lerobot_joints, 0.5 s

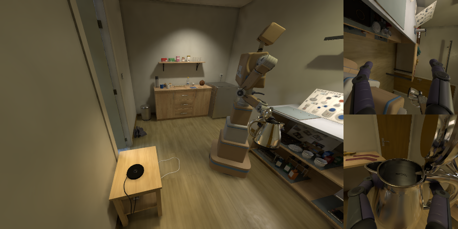R joints -27 -11 32 103 56 -5 106, 54 -650 192, -3 -99 -14, -100 3 0, 107, tips 0 -61 147, 0 63 147. L joints 17 59 -122 108 63 6 -147, 209 216 138, 69 -62 -37, 28 -25 93, 126, tips 0 75 146, 0 -74 147. Torso joints 705. Base. Camera -340 -1500 615, -32 84 -44, 93 35 0
{"right_j1.pos": -27.0, "right_j2.pos": -10.7, "right_j3.pos": 31.6, "right_j4.pos": 103.0, "right_j5.pos": 56.5, "right_j6.pos": -4.6, "right_j7.pos": 106.1, "right_grip.pos": 85, "right_thumb_x.pos": 0.0, "right_thumb_y.pos": -60.7, "right_thumb_z.pos": 147.1, "right_index_x.pos": 0.0, "right_index_y.pos": 62.8, "right_index_z.pos": 147.5, "left_j1.pos": 17.2, "left_j2.pos": 58.7, "left_j3.pos": -121.7, "left_j4.pos": 107.7, "left_j5.pos": 63.4, "left_j6.pos": 6.2, "left_j7.pos": -146.6, "left_grip.pos": 100, "left_thumb_x.pos": 0.0, "left_thumb_y.pos": 75.0, "left_thumb_z.pos": 146.0, "left_index_x.pos": 0.0, "left_index_y.pos": -74.0, "left_index_z.pos": 146.7, "t1.pos": 704.7, "forward.pos": 0.0, "left.pos": 0.0, "turn_left.pos": 0.0}

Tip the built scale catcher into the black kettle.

{"right_j1.pos": -27.0, "right_j2.pos": -10.8, "right_j3.pos": 31.5, "right_j4.pos": 103.4, "right_j5.pos": 56.6, "right_j6.pos": -4.7, "right_j7.pos": 105.6, "right_grip.pos": 73, "right_thumb_x.pos": 0.0, "right_thumb_y.pos": -27.1, "right_thumb_z.pos": 146.9, "right_index_x.pos": 0.0, "right_index_y.pos": 18.2, "right_index_z.pos": 148.5, "left_j1.pos": 17.3, "left_j2.pos": 58.7, "left_j3.pos": -121.6, "left_j4.pos": 107.6, "left_j5.pos": 63.3, "left_j6.pos": 6.2, "left_j7.pos": -146.5, "left_grip.pos": 100, "left_thumb_x.pos": 0.0, "left_thumb_y.pos": 74.9, "left_thumb_z.pos": 146.1, "left_index_x.pos": 0.0, "left_index_y.pos": -74.0, "left_index_z.pos": 146.7, "t1.pos": 704.8, "forward.pos": -142.7, "left.pos": -15.8, "turn_left.pos": -17.5}
